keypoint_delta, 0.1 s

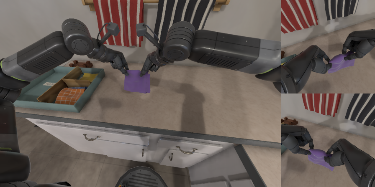R 6 240 385, -48 88 6, 13 1 99, 0, tips 17 40 124, 17 56 124, 6 45 62, -10 43 56, -22 42 51. L -67 240 393, 43 90 -6, -13 0 -99, 0, tips 16 -39 123, 17 -54 124, 6 -45 63, -10 -43 56, -22 -42 51. Base. Head 8 42. Camera 430, 0 69 72, 100 0 0

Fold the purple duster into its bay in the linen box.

R501500500501500500501500500t499507497i501493497m500500500r500499500l501499501 L501500500t501483493i503516492m500500500r500500500l500500501 B500548500
